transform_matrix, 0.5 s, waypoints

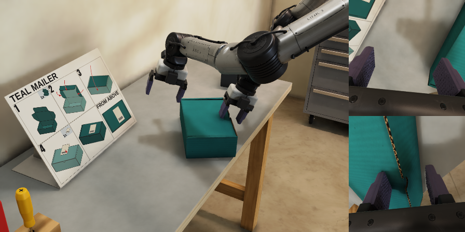R 419 66 79, 36 11 -93, -89 -27 -38, 56. L 639 131 172, 29 9 -95, -91 -27 -31, 94. Base. Camera 348 1280 778, 19 -84 -50, -98 -22 1
right matrix: 0.291 -0.886 0.360 0.419 -0.957 -0.270 0.110 0.066 0.000 -0.376 -0.927 0.079; gripper: 0.056
left matrix: 0.287 -0.912 0.294 0.639 -0.958 -0.273 0.089 0.131 -0.001 -0.307 -0.952 0.172; gripper: 0.094
base: 0.000 0.000 0.000

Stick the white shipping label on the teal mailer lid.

right matrix: 0.291 -0.883 0.368 0.410 -0.957 -0.267 0.116 0.034 -0.004 -0.386 -0.922 0.125; gripper: 0.040
left matrix: 0.290 -0.909 0.298 0.560 -0.957 -0.275 0.091 0.134 0.000 -0.312 -0.950 0.173; gripper: 0.033
